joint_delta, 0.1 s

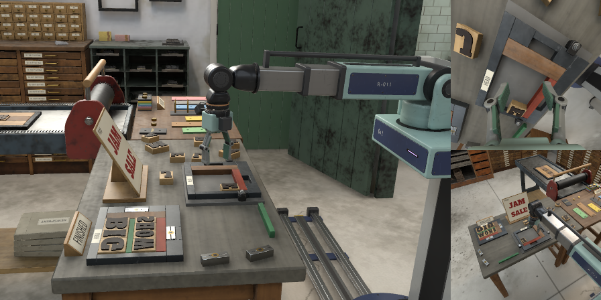R joints -5 92 80 110 0 -92 66, 697 58 934, 0 1 -100, -87 -49 0, 62. Torso joints 647. Camera 861 1327 1395, -14 -94 -32, -99 14 3

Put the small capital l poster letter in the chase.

R559500507506495499246500
